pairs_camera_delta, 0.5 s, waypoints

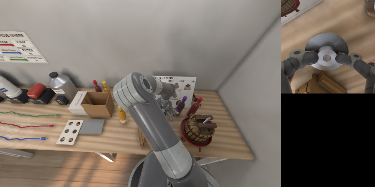R 184 159 875, 4 66 75, 83 39 -39, 30, tips 0 -30 157, 30 99 174, 0 23 160, -30 100 174. Base. Camera 841, 0 -65 -76

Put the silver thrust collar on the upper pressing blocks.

position x=+3 y=-77 z=-93 rotation rx=-0.1 ry=+0.0 rz=+0.0 grip=-14 thumb thumb_x=+0 thumb_y=+11 thumb_z=-5 index index_x=+0 index_y=-4 index_z=+2 middle middle_x=+0 middle_y=-21 middle_z=-11 ring ring_x=+0 ring_y=-5 ring_z=+3 | base forward=+0 left=+0 turn_left=+0.0
